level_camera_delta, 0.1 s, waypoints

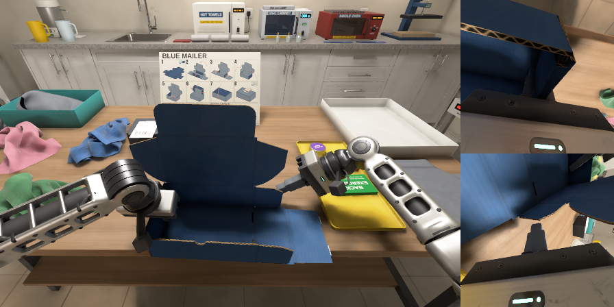R 134 419 412, -78 62 9, -62 -78 3, 0. L -166 445 344, 2 92 39, -100 0 5, 9. Base. Camera 1271, 0 59 80, 100 0 0

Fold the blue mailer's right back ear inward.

R490510470497501501500 L500502500500500500491 B500500500
